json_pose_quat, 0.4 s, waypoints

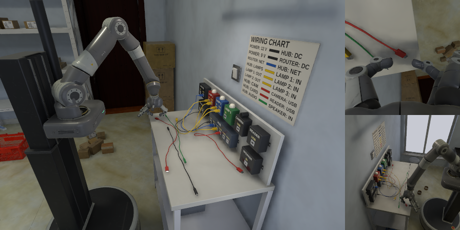R 438 408 30, 2 28 -96, -98 19 3, 45, tips 0 -35 157, 30 124 158, 0 33 160, -30 123 159. Camera 507 -860 671, 4 89 -45, 100 -4 -1
{"arm": {"position": [0.438, 0.408, 0.030], "rotation": [0.097, -0.629, 0.765, 0.100], "gripper": 0.045, "thumb": [0.000, -0.035, 0.157], "index": [0.030, 0.124, 0.158], "middle": [0.000, 0.033, 0.160], "ring": [-0.030, 0.123, 0.159]}}

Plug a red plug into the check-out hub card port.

{"arm": {"position": [0.438, 0.408, 0.001], "rotation": [0.076, -0.632, 0.768, 0.074], "index": [0.030, 0.124, 0.157], "ring": [-0.030, 0.125, 0.157]}}
